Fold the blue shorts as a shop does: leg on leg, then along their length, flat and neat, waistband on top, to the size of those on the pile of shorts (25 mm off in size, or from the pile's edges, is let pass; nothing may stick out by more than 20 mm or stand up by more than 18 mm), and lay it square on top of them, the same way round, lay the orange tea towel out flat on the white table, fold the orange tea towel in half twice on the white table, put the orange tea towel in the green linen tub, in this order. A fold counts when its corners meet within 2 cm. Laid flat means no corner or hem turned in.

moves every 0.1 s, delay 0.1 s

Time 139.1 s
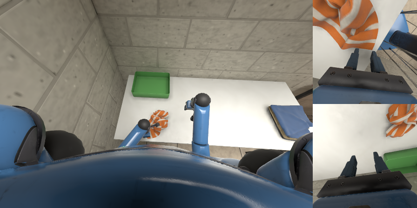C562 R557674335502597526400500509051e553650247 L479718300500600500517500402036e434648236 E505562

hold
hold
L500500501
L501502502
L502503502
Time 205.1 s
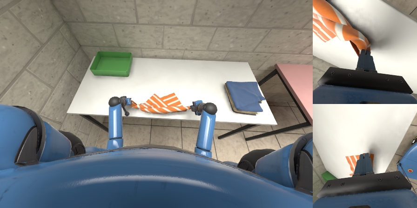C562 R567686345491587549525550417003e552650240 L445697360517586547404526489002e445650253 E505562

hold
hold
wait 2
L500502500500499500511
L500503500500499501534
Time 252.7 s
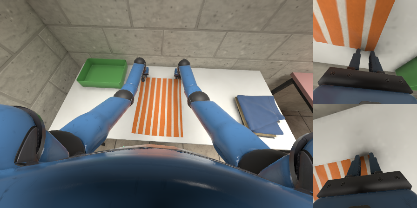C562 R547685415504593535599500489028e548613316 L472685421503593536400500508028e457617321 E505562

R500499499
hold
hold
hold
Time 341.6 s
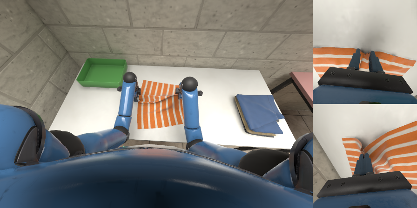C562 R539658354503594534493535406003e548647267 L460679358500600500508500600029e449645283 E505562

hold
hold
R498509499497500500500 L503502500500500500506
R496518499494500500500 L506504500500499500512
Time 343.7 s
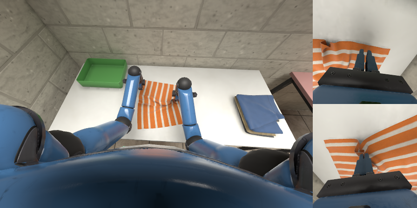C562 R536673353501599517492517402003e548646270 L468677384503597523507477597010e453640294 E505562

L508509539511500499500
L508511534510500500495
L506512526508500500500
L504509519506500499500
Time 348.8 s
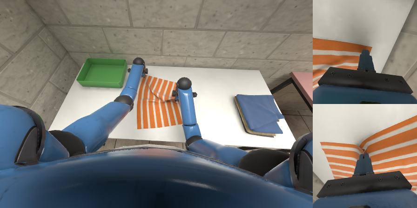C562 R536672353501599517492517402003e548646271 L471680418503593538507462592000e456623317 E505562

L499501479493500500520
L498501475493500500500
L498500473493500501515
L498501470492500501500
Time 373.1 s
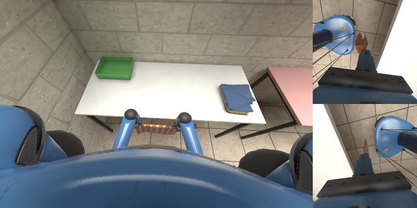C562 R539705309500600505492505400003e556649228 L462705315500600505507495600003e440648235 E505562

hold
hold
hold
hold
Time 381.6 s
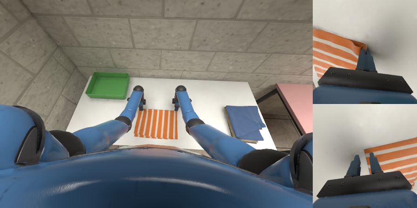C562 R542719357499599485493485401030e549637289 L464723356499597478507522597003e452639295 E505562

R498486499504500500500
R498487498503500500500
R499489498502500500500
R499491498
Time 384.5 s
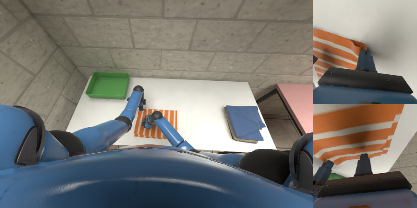C562 R469716317451587504493500400000e545649252 L464723356499598478507522597003e452639295 E505562

R478509486500499506500
R483507489500500504500
R491504494500500502500
hold
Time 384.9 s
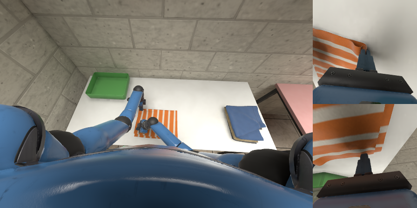C562 R458720310444583504493500400000e544649252 L464723356499598478507522597003e452639295 E505562

hold
hold
hold
R500501500
R500503500
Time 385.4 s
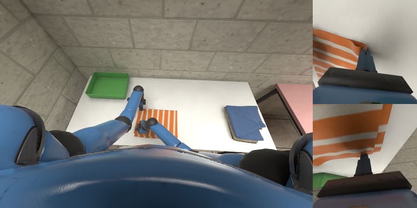C562 R458721310443582504493500400000e544649252 L464723356499598478507522597003e452639295 E505562

R499505500
R500505500501500500500
R500505500
R500506500
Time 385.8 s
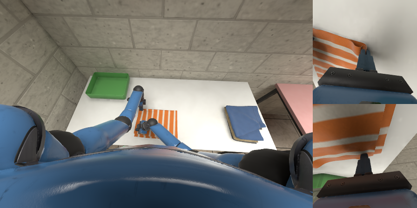C562 R458723310443582504493500400000e543649252 L464723356499598478507522597003e452639295 E505562

R500505500
R500505500
R500500500
hold
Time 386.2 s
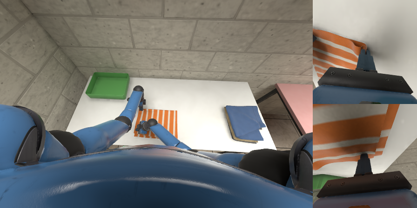C562 R458724310443582504493501400000e543649253 L464723356499598478507522597003e452639295 E505562

hold
hold
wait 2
R500500499
R500500497
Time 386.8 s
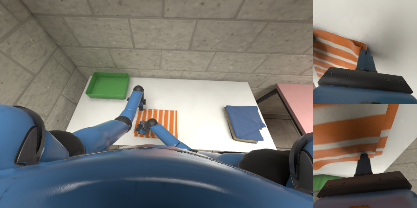C562 R458724310443582504493500400000e543649253 L464723356499598478507522597003e452639295 E505562

R501501495
R501501494
R501501492
R501501491
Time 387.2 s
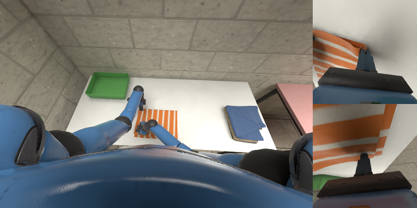C562 R458724308443582504493501400000e544649252 L464723356499597478507522597003e452639295 E505562

R502501491
R501502492
R501502493
R501502493
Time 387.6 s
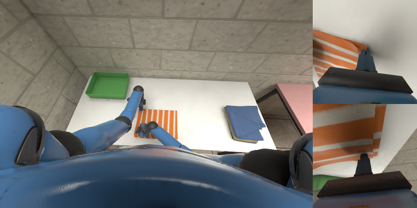C562 R458724305443582505493501400000e546649250 L464723356499597478507522597003e452639295 E505562

R501502494
hold
hold
R500502498499500500500
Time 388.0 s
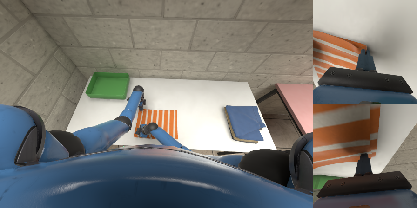C562 R458724304443582505493501400000e546650249 L464723356499597477507523597003e452639295 E505562

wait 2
R501501496
R500502494
R500502494
R500501494
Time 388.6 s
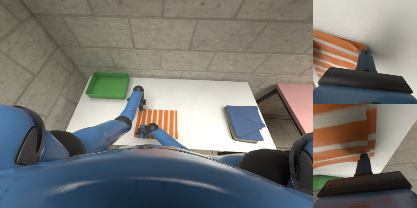C562 R458724303443582505493501400000e547650248 L464723356499597477507523597003e452639295 E505562

R500502494
R500502495
hold
hold
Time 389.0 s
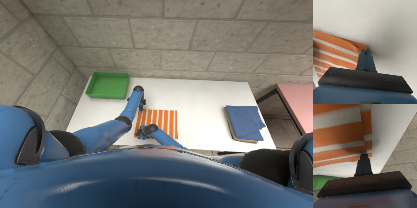C562 R458724301443582505493501400000e548650247 L464723356499597477507523597003e452639295 E505562

hold
L500499501501500500510
L500499502501500500526
hold
L500499503
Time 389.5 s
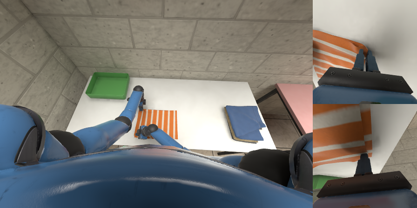C562 R458724301443582505493501400000e548650247 L464723356498598478507522597020e452639295 E505562

L501498509501500500500
L501497515503500500500
L501496513503500500500
L500495508503500500500
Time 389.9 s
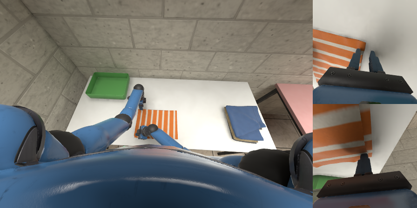C562 R458724301443582504493500400000e548650247 L465722361498598481507519598029e453638298 E505562

L500493504503500499500
L500491501503500499500
L500488500504500500500
L500487499504500500500
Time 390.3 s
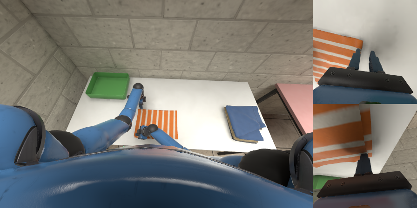C562 R458724301443582504493500400000e548650247 L465719362499599485507515599029e452639296 E505562

L500486499503500500500
L500486498503500500500
L500488498
L500491499501500500500
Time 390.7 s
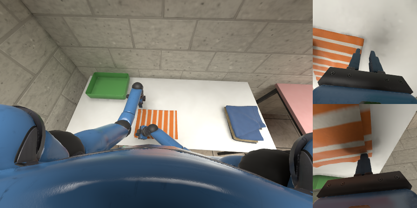C562 R458724301443582504493500400000e548650247 L465712362499600491507509599029e452642290 E505562

L500495500501500500500
L500499499
hold
hold
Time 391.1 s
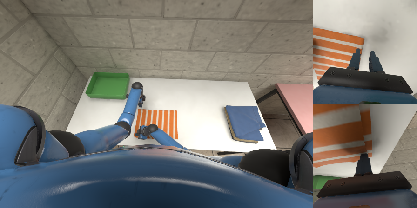C562 R458724301443582504493500400000e548650247 L465711362499600492507508599029e451642288 E505562

R501496499
R502491499
R502488500
R502488500
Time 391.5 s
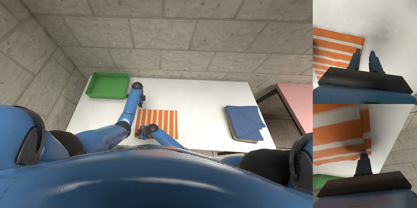C562 R459721300443582504493500400000e549650246 L465711361499600492507508599029e452642288 E505562

R501492500
hold
R500500500
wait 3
R496500503 L498507499502500500491
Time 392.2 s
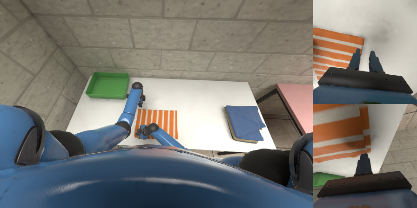C562 R459719300443582504493500400000e550650245 L465711362499600492507508599029e452642288 E505562

R493500506 L495514497504500499481
R492500506 L493516496504500499500
R492501506 L493516496504500500471
R492501506 L494516497505500500500
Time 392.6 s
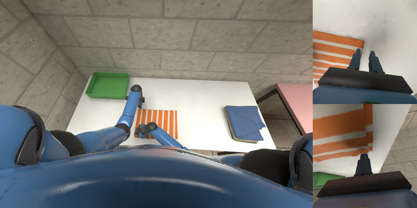C562 R457719302443582504493500400000e547650248 L463716361500600496507504600021e450644285 E505562

R493500506500500501500 L495515497505500500500
R496500504 L497509498
hold
hold
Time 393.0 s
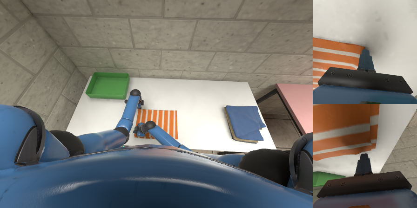C562 R454719305442582504493500400000e545649250 L461722359500600502507498600000e450645281 E505562

hold
R500501499 L500501499
R500503499 L500503499
R500505500 L500505499
R500506500 L500505500
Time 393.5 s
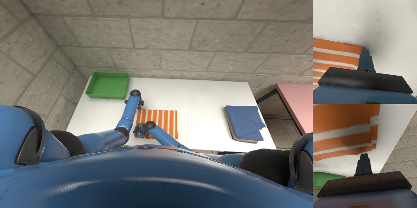C562 R454720305442582504493500400000e544649250 L461722359500600502507498600000e449645281 E505562

R501506500500500499500 L500506500
R500505500 L500506500
R500505500 L500505500
R500505499 L500505500
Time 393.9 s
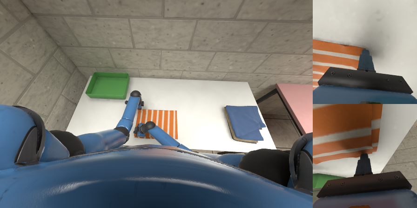C562 R454723305443582504493500400000e544649251 L461725359500600502507498600000e450645282 E505562

R500505500 L500505500
R500500500 L500500500
hold
hold
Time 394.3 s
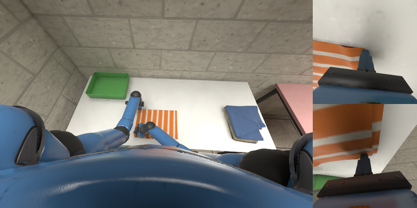C562 R454724305443582504493500400000e543649252 L461726360500600502507498600000e449645283 E505562

hold
hold
hold
hold
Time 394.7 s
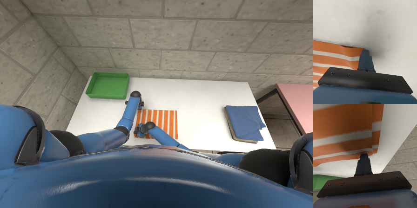C562 R454724305443582504493500400000e543649251 L461726359500600502507498600000e450645282 E505562

hold
R500501500
L500501500
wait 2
R500502500 L500502500
R500502499
R501501497 L500501500
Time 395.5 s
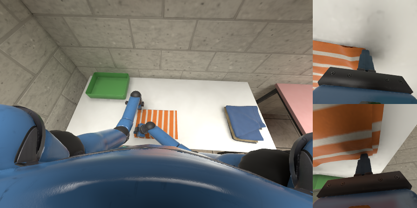C562 R454724305443582504493500400000e543649252 L461726359500600502507498600000e450645283 E505562

R501501495
R501502495
R501502494
R502502494
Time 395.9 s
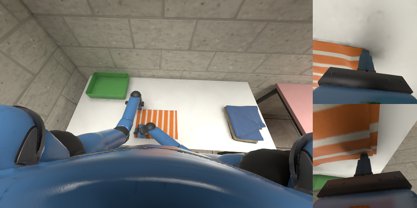C562 R454724303443582505493501400000e544649251 L461726359500600502507498600000e450645283 E505562

R501502494
R501502494
R501502495
hold
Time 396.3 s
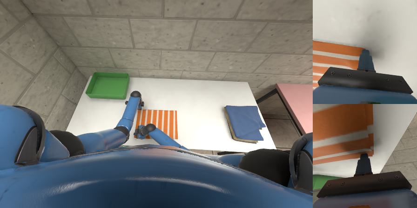C562 R455724301443582505493501400000e545649249 L461726359500600502507498600000e450645283 E505562

hold
hold
L500497500
R501501498 L500491500
L500487500
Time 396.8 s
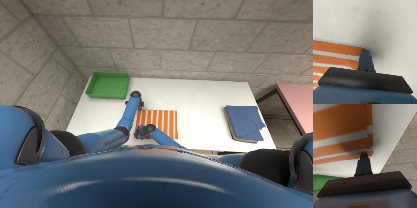C562 R455724301443582505493501400000e545650249 L461726359500600502507498600000e450645282 E505562

R501500499 L500485500
R502495499 L501485500
R504489499 L502485500
R504484500 L502487500
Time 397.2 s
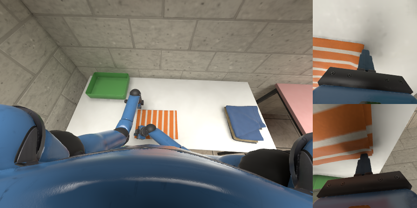C562 R455723301443582504493500400000e546650248 L461719359500600502507498600000e449645281 E505562

R504483500 L502490499
R505485500 L502493500
R504487499 L502495500
R502492500
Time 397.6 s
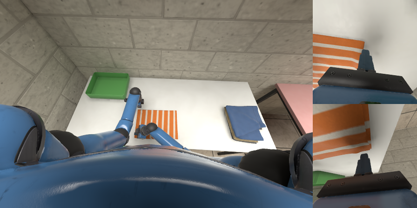C562 R458716300443582504493500400000e549650246 L462715359500600502507498600000e449646280 E505562

L500499500
hold
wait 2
B500500499
B497504492
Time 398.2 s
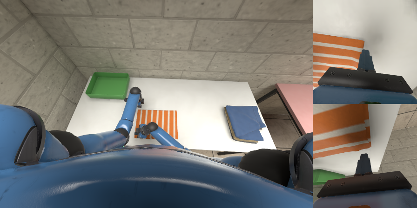C562 R458714300443582504493500400000e550650245 L462714359500600502507498600000e450646280 E505562

B492512479
R499500499 B486520465
B482527453
B478532444
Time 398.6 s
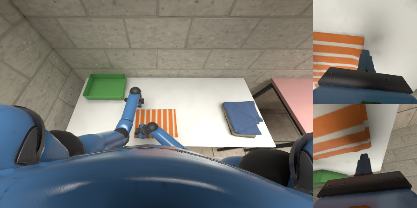C562 R457714300443582504493500400000e548650244 L461714359500600501507499600000e448646279 E505562

B477535438
B477536436
B478535437
B479532443
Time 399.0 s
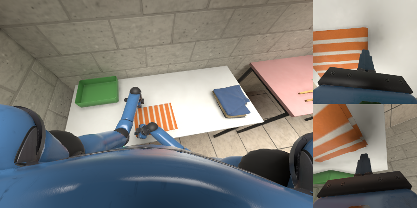C562 R458714301443582504493500400000e550650247 L462714360500600502507498600000e450646281 E505562

B482527452
B487520464
B492511478
hold
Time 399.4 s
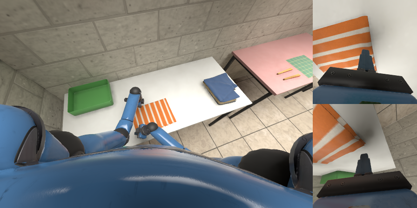C562 R458714301443582504493500400000e550650246 L463714360500600502507498600000e451646280 E505562

L502501502500500500500
hold
L501500500
hold
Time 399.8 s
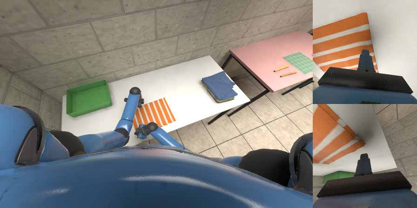C562 R458714300443582504493500400000e549650245 L462714359500600502507498600000e449646279 E505562

hold
hold
hold
hold
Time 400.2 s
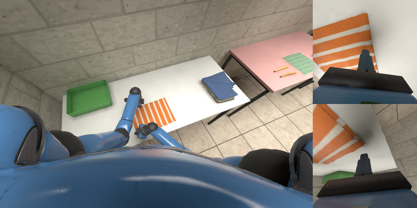C562 R458714301443582504493500400000e550650246 L462714359500600502507498600000e450646280 E505562

R506500503498504498510 L503500502500504500510
R511500506497509496500 L505500503500509500500
R515500508496513494500 L507500503500513500500
R518501509495515493517 L508500504500516500517
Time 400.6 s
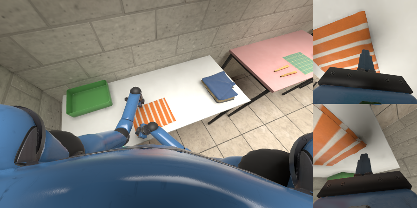C562 R460714302446584506486498401000e550650245 L463714360500600502514498599000e450645280 E505562

R519500510495516493500 L509500505500517500500
R520500510494517492506 L509500505500517501506
R520501510494517492500 L509500505499517501500
R519500510495516493507 L509500505499517500507
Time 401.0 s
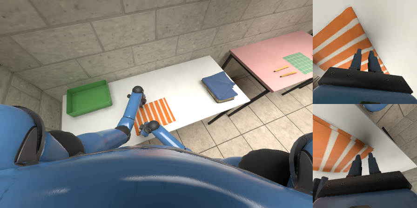C562 R469715306458590510462493408023e551650245 L467714362500600502538498592023e451644283 E505562

R520500510494516493500 L509500505500517500500
R520500509494516492506 L508499505500517500506
R520500509495516492500 L508500505500517500500
R519500509495516492507 L509500505500516500507
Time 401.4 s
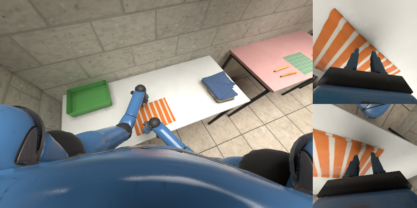C562 R478715310471595511440490421036e550650246 L471714364500600501561499579036e453643287 E505562

R520500509494517492500 L509500505500516500500
R520500509494517492507 L509500505500517500507
R520500509494516492500 L509500505500517500500
R519499509495516493505 L508499505500517500505
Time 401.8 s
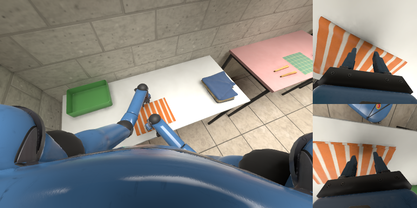C562 R487715314485598508420493440050e547650249 L475715366500600500579500561050e455641290 E505562

R518499507495515493500 L507500504500515500500
R516499506495513494503 L507500504500513500503
R513499505496510495500 L506499503500511500500
R510500504497508496500 L505499502500508500500
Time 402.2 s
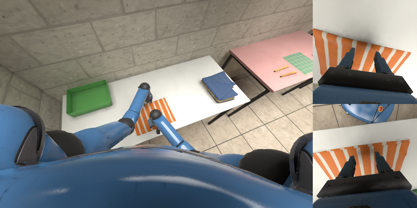C562 R495715318496600502408497460058e545649253 L478715368500600500591500541058e457640293 E505562

L503500501500504500500
R501499500500501499500
hold
L499499500500500500500
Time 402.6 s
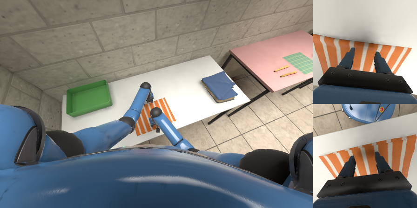C562 R497715319500600500406500467058e544649254 L480715369500600500594500533058e457639294 E505562

hold
R500501500500500500497 L500501500500500500497
R500508501500499500500 L500508501
R500515502 L499515501500499500494
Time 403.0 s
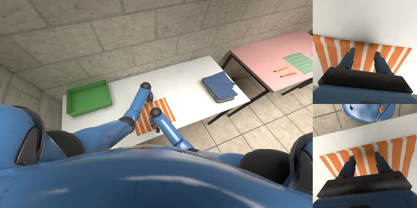C562 R497715319500600500406500467058e544649254 L479715369500600500594500533058e457639294 E505562

R501518502500498500500 L498517501
R501517501500498500497 L498516501500499500500
R500510501 L499509500500499500500
hold
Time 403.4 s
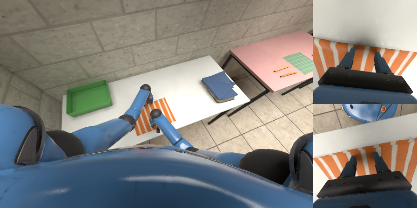C562 R498722319500600500407500464052e543649256 L479722370500600500594500535058e458637297 E505562

L500500499
hold
hold
hold
